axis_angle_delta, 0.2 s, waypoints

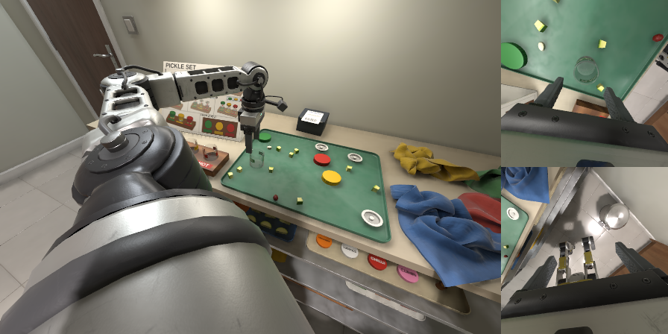R 372 -156 316, 0 0 -100, 0 -100 0, 110. L 320 519 100, 0 0 -100, -70 -71 0, 76. Base. Head 63 42. Camera 79 74 438, 34 66 -67, 89 -46 0

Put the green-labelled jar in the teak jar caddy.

right position: 0.0 0.1 0.0
left position: 1.2 -1.0 -0.6; rotation: -0.27 0.09 -0.96 0.8
base: 0.0 0.0 0.0
head: -1.0 -0.1
